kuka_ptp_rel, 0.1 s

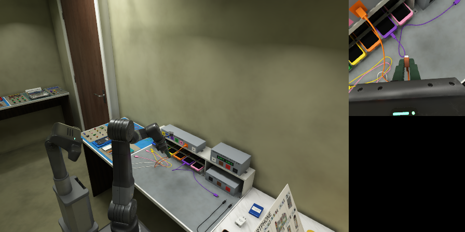R joints -33 17 98 -28 59 83, 502 112 161, 35 -26 -90, -59 -81 0, 11. Torso joints 324. Base. Camera -330 -733 1013, 65 63 -43, 70 -72 1

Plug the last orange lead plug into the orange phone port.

PTP_REL {A1 0.25, A2 0.38, A3 -1.89, A4 1.33, A5 -1.34, A6 -7.11}
GRIP(0.0)
